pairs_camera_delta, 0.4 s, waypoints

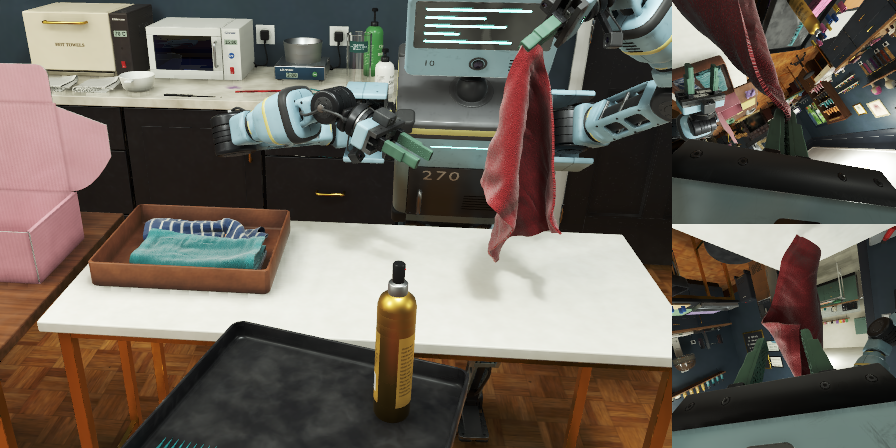R 157 -126 1242, 78 53 -34, 56 -34 75, 45. L 315 -293 1083, -76 61 -21, 3 -30 -95, 3. Base. Camera 1477, 1 -90 -43

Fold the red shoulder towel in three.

R: position x=+15 y=+1 z=-3 rotation rx=-0.4 ry=+5.3 rz=+2.1 grip=-3 | L: position x=+4 y=+4 z=-5 rotation rx=+0.1 ry=-4.7 rz=-2.2 grip=+1 | base forward=+0 left=+1 turn_left=+0.0
